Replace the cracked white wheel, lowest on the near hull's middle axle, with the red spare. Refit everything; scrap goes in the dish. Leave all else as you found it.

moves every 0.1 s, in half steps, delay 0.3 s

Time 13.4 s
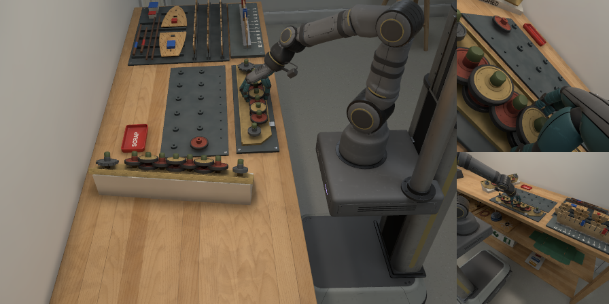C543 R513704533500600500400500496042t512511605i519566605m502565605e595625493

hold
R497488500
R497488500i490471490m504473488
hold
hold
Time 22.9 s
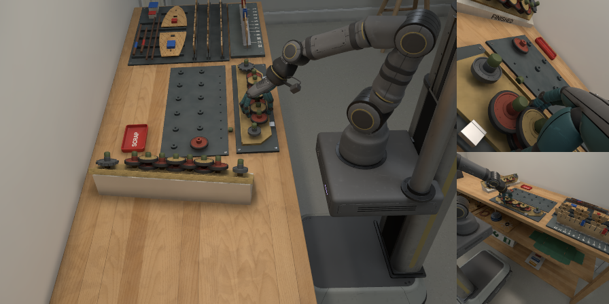C543 R513705515499600500400499496050t512505604i524567605m513570605e603627485

Rt501503500i498497500m492507499
Rm494505500
R498502501m496503500
R498496501i500498500m497503500
R498468501m498502500
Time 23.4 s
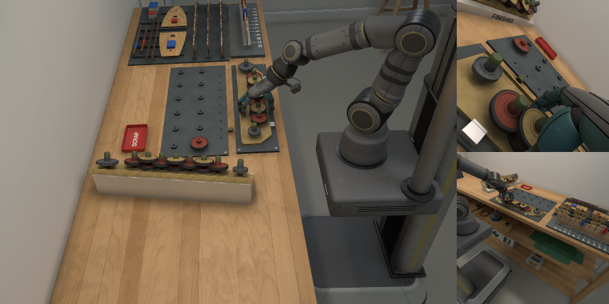C543 R513705515499600500400499496067t513502604i520578605m503584604e603627485

R498440501500500497500m499501500
R498444501m504497501
R498468501m505493501
R498490501m505492500
Rt500505500i500496500m502498500
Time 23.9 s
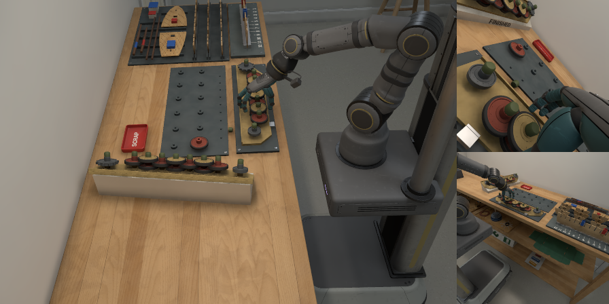C543 R513698515500600500400500496065t513502604i520576605m501586605e605628483

Rt500511500i500490500m501495500
Rt500513500i500487500m500491500
Rt500506500i500495500m500488500
Rt500504500i500495500m500488500
Rt500499500i501500500m500496500
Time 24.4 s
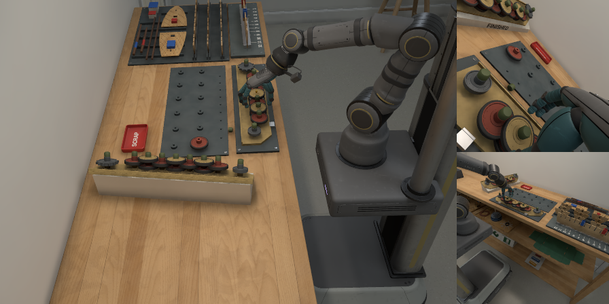C543 R513696515500600500400500496053t513508604i520570605m505578605e605628482

Rt501513498i500492499m500496499
Rt500500501i500499500m500498500
Rt500509499i499495500m500494499
Rt502525492i498487497m500484496
Rt499500500i500501500m501500500
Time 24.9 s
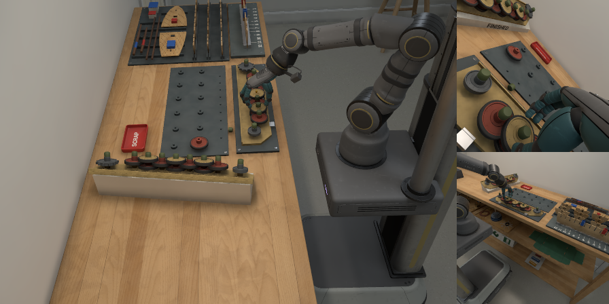C543 R513696515500600500400500496033t513518604i520561605m505566605e605628482

Rt499492501m500502501
Rt499486503
Rt500491501
Rt500497500
hold
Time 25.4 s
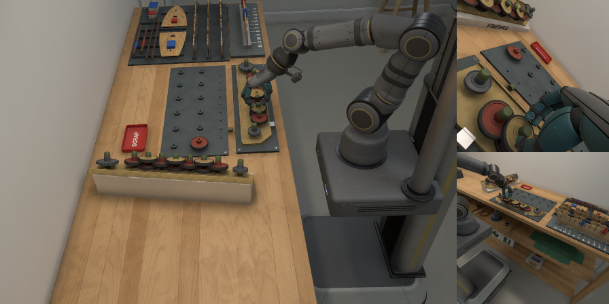C543 R513696515500600500400500496027t512521604i520560605m506561605e605628482

Rt500501500
hold
R501500502
Rt500505500i500496500m500496500
hold
Rt500505500m500496500
Rt500504500i500496500m500496500
Rt500504500i500496500m500496500
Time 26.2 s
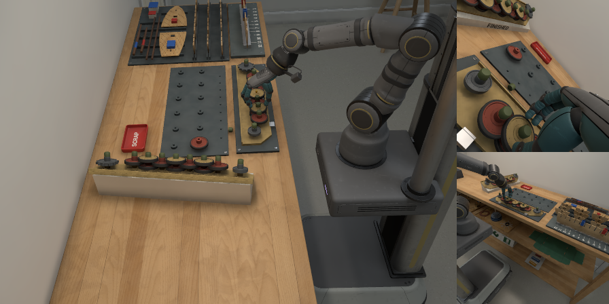C543 R514696515500600500400500496030t513518604i520560605m505561605e605628482

Rt500504500m500496500
Rt500504500i500496500m500496500
Rt500504500i500496500m500496500
Rt500504500m500496500
Rt500504500i500496500m500496500
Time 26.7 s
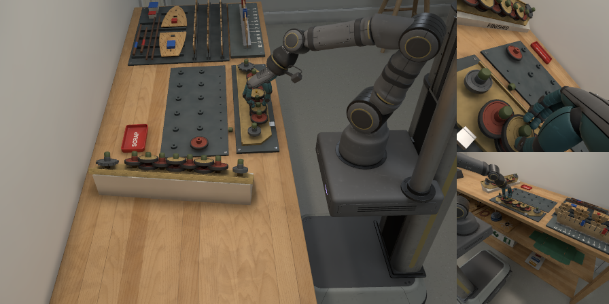C543 R514696515500600500400500496019t513523604i520555605m505555605e605628482

Rt500505500i500496500m500496500
Rt500499500i500496500m500495500
Rt500502499i500500499m500499500
R498500501t500507498i500499499m500499499
hold
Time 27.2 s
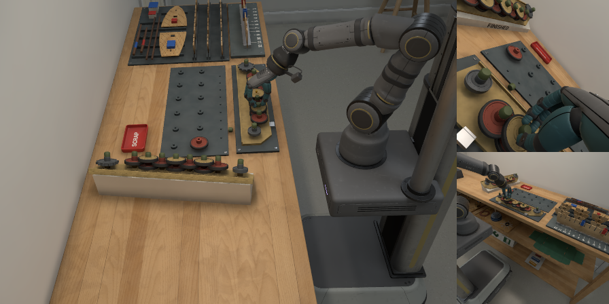C543 R514696515500600500400500496010t513527605i520550605m505550605e605628482

Rm500498499
Ri499498500
hold
R498494501
R498486501
